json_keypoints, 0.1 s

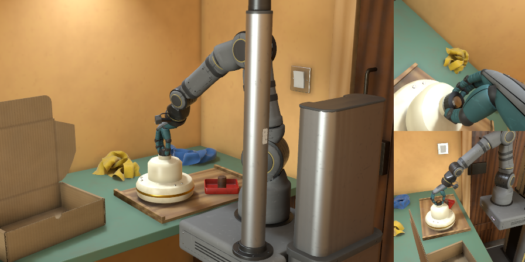R 482 9 158, 0 2 -100, 98 -19 -1, 28, tips 14 20 104, 21 60 105, 5 61 105. Base. Camera -790 904 617, 75 -61 -25, -63 -78 0
{"arm": {"points": [482.6, 6.5, 278.3, 458.7, 13.3, 158.5, 505.9, 4.3, 158.2], "thumb": [13.7, 19.8, 104.2], "index": [20.8, 59.8, 105.4], "middle": [5.5, 61.2, 105.4]}, "base": [0.0, 0.0, 0.000]}

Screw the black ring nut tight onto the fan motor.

{"arm": {"points": [481.8, 6.2, 278.0, 467.4, 14.6, 158.1, 495.5, -2.3, 158.0], "thumb": [15.6, 42.3, 97.3], "index": [18.3, 45.3, 101.0], "middle": [4.6, 45.7, 100.0]}, "base": [0.1, 0.0, 0.000]}
